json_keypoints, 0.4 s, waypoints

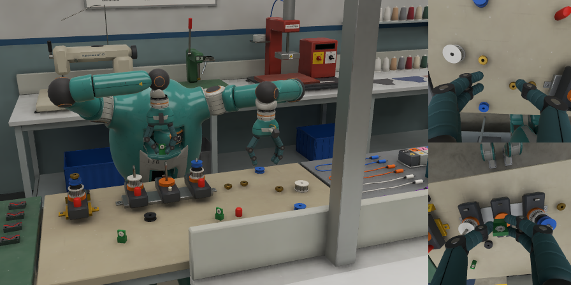R 414 -59 161, 1 0 -100, 10 100 0, 16, tips 0 -16 144, 12 16 146, -12 16 146. L 512 273 115, 0 0 -100, 0 -100 0, 55, tips 0 36 145, 12 -36 146, -12 -36 146. Base. Camera 1867 -319 688, -90 28 -33, 30 96 -1
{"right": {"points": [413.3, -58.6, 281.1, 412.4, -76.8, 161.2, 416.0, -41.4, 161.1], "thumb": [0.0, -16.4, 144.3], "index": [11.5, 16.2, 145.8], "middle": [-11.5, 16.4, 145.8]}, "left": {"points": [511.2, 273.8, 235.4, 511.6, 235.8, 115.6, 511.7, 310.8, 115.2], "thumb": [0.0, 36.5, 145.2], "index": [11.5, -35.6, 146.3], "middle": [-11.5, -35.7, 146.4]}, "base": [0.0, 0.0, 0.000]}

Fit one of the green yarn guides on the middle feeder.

{"right": {"points": [401.7, -55.8, 219.2, 401.8, -66.0, 99.2, 402.1, -45.1, 99.2], "thumb": [0.0, -3.7, 138.6], "index": [11.5, 5.9, 142.4], "middle": [-11.5, 6.0, 142.4]}, "left": {"points": [534.5, 365.0, 209.0, 535.2, 327.2, 89.1, 535.3, 402.7, 89.0], "thumb": [0.0, 36.8, 145.2], "index": [11.5, -36.0, 146.4], "middle": [-11.5, -36.1, 146.4]}, "base": [0.0, -0.1, 0.000]}
